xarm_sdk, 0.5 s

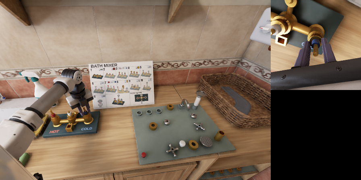R 511 491 984, 0 0 -100, 94 -34 0, 26. Base. Head 28 37. Camera 247 41 1472, 70 37 -61, 47 -88 0
arm.set_servo_cartesian([511.3, 490.7, 983.6, 179.9, -0.2, 70.1])
arm.set_gripper_position(202)
base.move(0.0, 0.0, 0.0)
head.move(27.9, 37.3)

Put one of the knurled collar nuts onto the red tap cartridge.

arm.set_servo_cartesian([518.5, 474.9, 1025.0, 179.9, -0.1, 73.6])
arm.set_gripper_position(206)
base.move(-0.1, -0.1, 0.0)
